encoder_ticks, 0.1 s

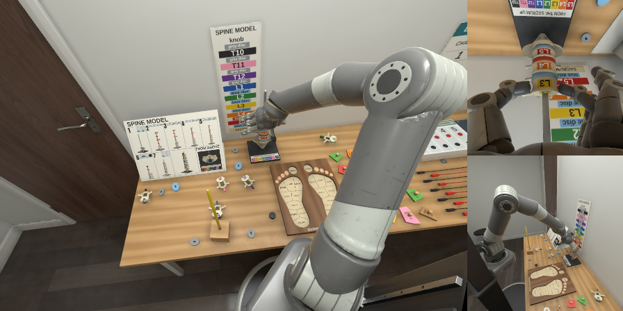R joints 85 33 48 113 -74 22 -38, 526 -450 183, 44 -35 -82, 70 71 7, 48, tips 0 -38 159, 30 95 176, 0 34 161, -30 105 172. Torso joints 710. Base. Camera 122 156 858, 46 -44 -77, -76 -64 -8
3013,2424,2595,3331,1204,2300,1617,48,0,-38,159,30,95,176,0,34,161,-30,105,172,710,0,0,2048

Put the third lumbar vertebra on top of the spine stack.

3014,2424,2596,3331,1204,2300,1617,54,0,-39,161,30,115,165,0,38,164,-30,119,162,710,0,0,2048
